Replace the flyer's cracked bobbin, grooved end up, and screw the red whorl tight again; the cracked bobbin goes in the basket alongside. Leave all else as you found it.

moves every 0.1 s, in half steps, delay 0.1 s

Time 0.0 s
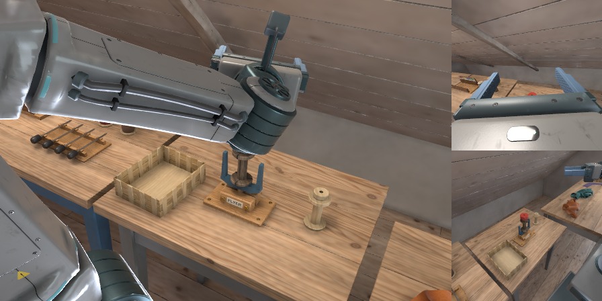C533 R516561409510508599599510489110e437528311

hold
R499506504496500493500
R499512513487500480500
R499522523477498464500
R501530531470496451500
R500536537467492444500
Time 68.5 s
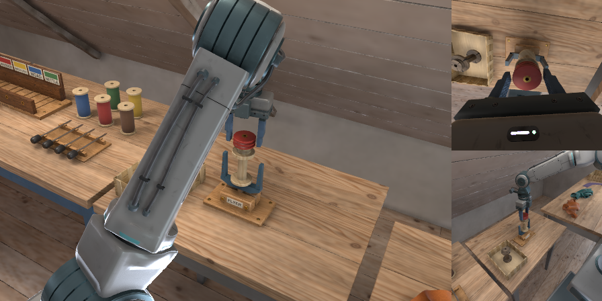C533 R516632457500600500595500468063e505543375

R500498500500550500460
R500498500500588500490
R500498500500608500490
R500498500500612500490
R500498500500612500500
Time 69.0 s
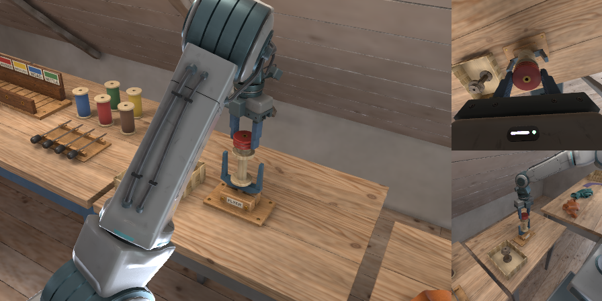C533 R517632457500600500565500424053e501542376

R500500500500610500500
R500500500500610500500
R500500500502612500500
R500500500502612500500
R500498500500610500500
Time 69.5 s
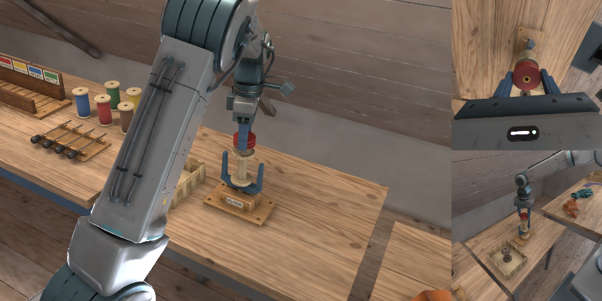C533 R517632457500600500469500405053e494540379

R500498500502610500500
R500498500502612500500
R500498500500612500500
R500498500500610500500
R500498500502610500500
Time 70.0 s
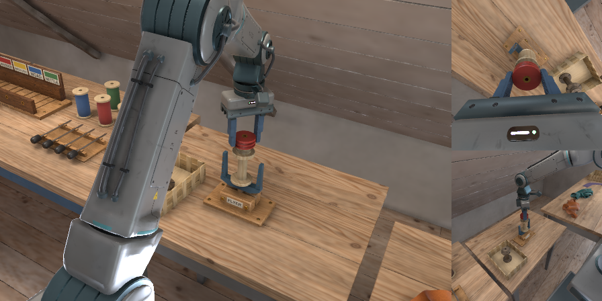C533 R517632457500600500403500476053e488539381

R500498500500612500500
R500500500500612500500
R500500500500610500500
R500500500500610500500
R500500500500612498500
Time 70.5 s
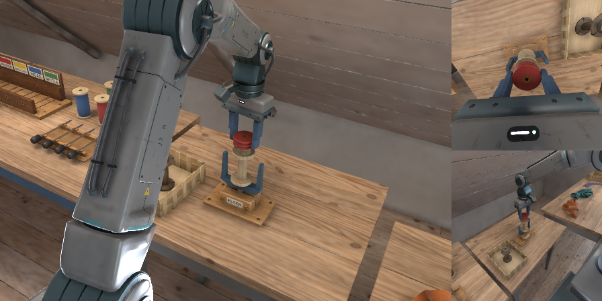C533 R517632457500600500428500569053e482539383

R500500500500612500500
R500500500500612500500
R500500500500610500500
R500500500500610500500
R500500500500612500500
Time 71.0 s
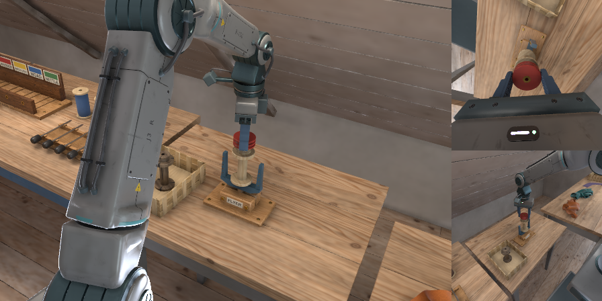C533 R517632457500600500521500598053e477540386

R500500500500612500500
R500500500500610500500
R500500500500610500500
R500500500500612498500
R500500498500612498500
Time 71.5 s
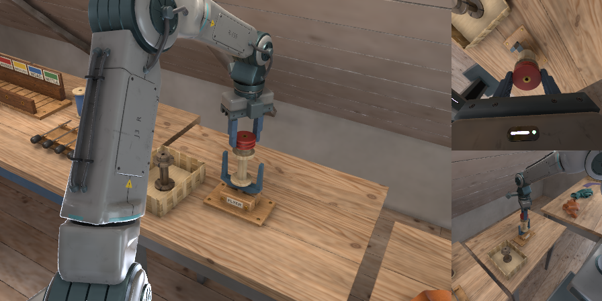C533 R517632457500600500594500535053e470541389

R500500498500610500500
R500500498500604500500
R500500500500566500500
R500498500500526500500
hold
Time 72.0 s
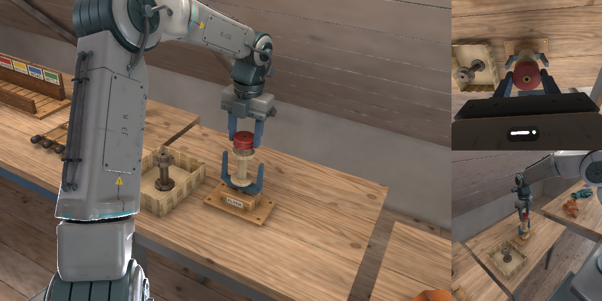C533 R517632457500600500586500449053e464543393

hold
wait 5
R500496498500496500511
R500496498500486500500
R500498498500450500500
R500500500500412500500
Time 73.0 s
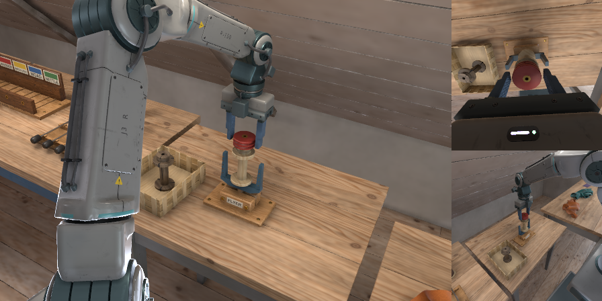C533 R516632457500600500587500451064e465543392

R500500500500392500500
R500500500500390500500
R500500500500390500500
R500500500500390500500
R500500500500388500500
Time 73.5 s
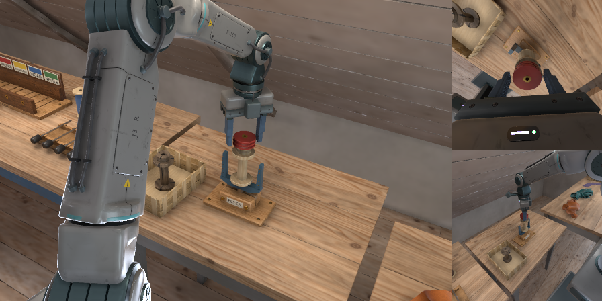C533 R516632457500600500592500538064e471541389

R500500500500388500500
R500498500500390500500
R500498500500390500500
R500500500498388500500
R500502500498388500500
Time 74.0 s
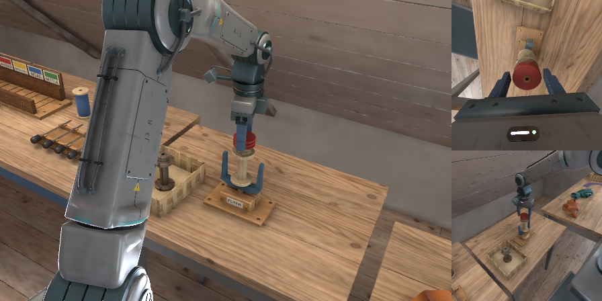C533 R516632457500600500516500599064e477539385

R500500500500390500500
R500500500500390500500
R500500500500390500500
R500500500498390500500
R500498498498388500500e515500494
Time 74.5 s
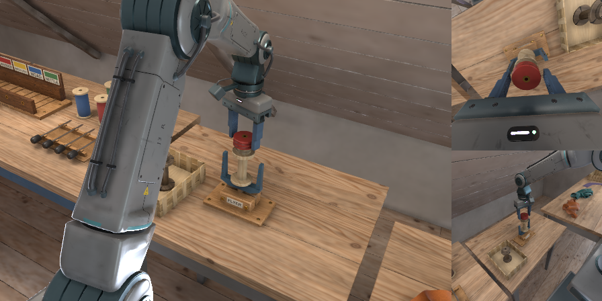C533 R516632457500600500425500566064e483539383

R500500500500388500500
R500500500500390500500
R502500500500390500500
R500500500500388500500
R500500500500388500500
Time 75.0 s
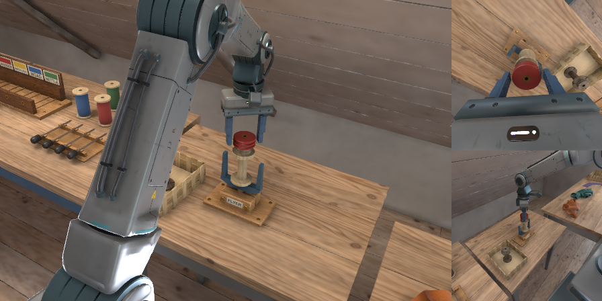C533 R517632457500600500404500471064e488539381

R500500498500390500500
R500500500500390500500
R500500500498390500500
R502500500500390500500
R502500500500388500500
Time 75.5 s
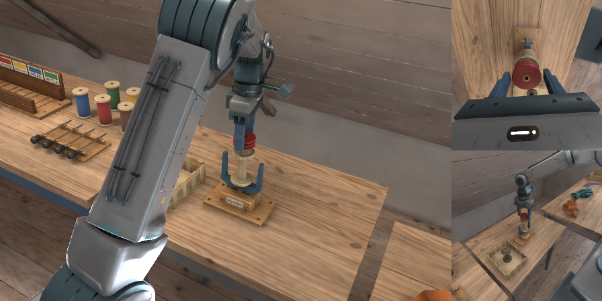C533 R516632457500600500474500404064e495540379

R500500500500388500500
R498500500500390500500
R500500500500390500500
R500500498500390500500
R500500500500396500500
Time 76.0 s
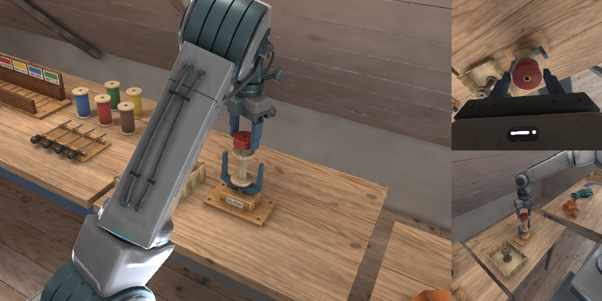C533 R516632457500600500568500427064e502542376

R500500500500434500500
R500500500500474500500
R500500500
hold
hold
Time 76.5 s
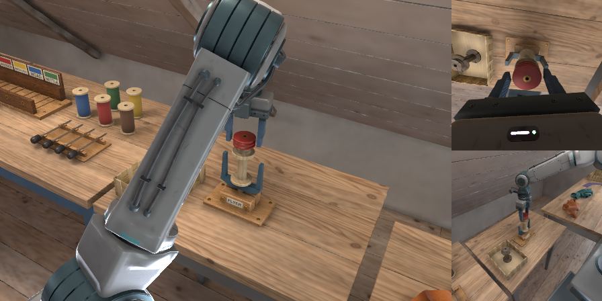C533 R516632457500600500595500469064e505543375

hold
hold
hold
R500502500
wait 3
R500498500500504500460
R500498500500514500460
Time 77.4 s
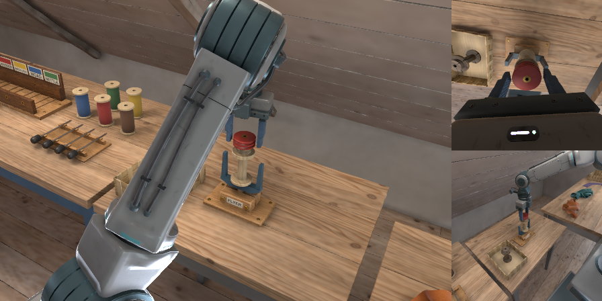C533 R516633457500600500595500468064e505543375

R500500500500550500460
R500500500500588500490
R500500500500606500490
R500500500502610500490
R500500500502612500500
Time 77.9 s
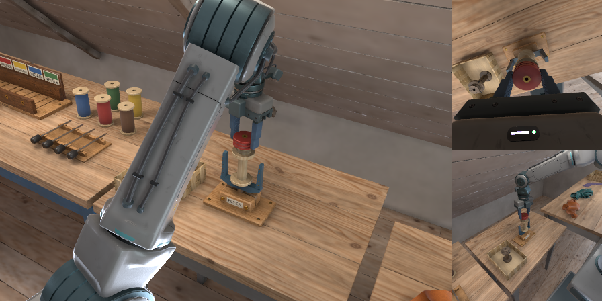C533 R517633457500600500565500424052e501542376

R500500500500612500500
R500500500500612500500
R500500500502610500500
R500500500502610500500
R500500500500612500500
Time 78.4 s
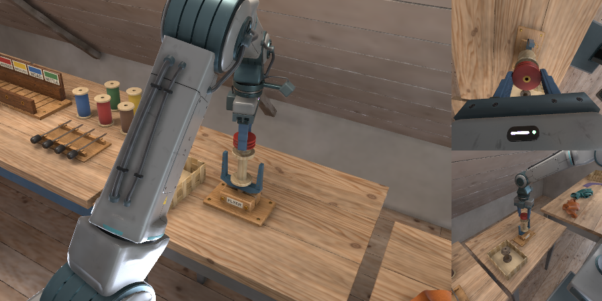C533 R517633457500600500469500405052e495540379

R500500500500612500500
R500500500502610500500
R500500500500610500500
R500500500500612500500
R500500500500612498500
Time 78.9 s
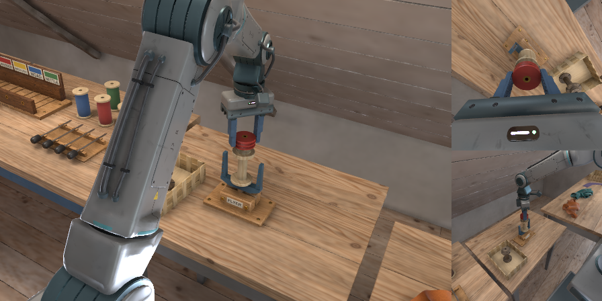C533 R517633457499600500403499476052e488539381

R500500500500610500500
R500500500500610500500
R500500500500612500500
R500500500500612500500
R500500500500610500500
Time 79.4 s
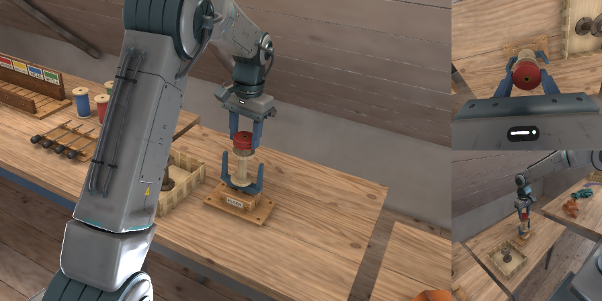C533 R517633457500600500428500569052e483539383

R500500500500610500500
R500500500500612500500
R500500500500612500500
R500500500500610500500
R500500500500610500500
